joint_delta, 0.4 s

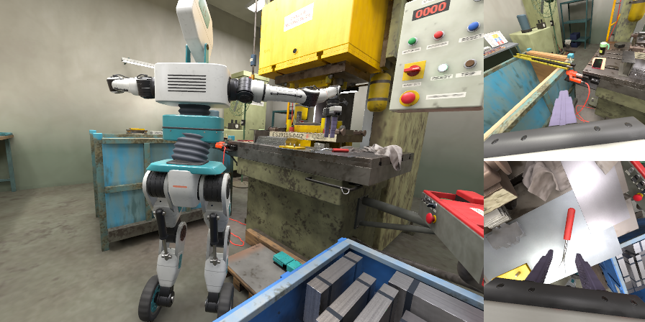R joints 61 81 -36 50 -110 106 43, 331 -733 876, 0 0 -100, -98 -18 0, 57. L joints 104 64 -85 123 57 -64 -122, 579 227 1047, 85 -15 -50, -17 -99 0, 0. Torso joints 373. Base. Camera -934 -326 890, 98 9 -16, 10 -99 4

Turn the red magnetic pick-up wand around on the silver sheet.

R390519477514588399526478 L500500500500500500500501 B500500500
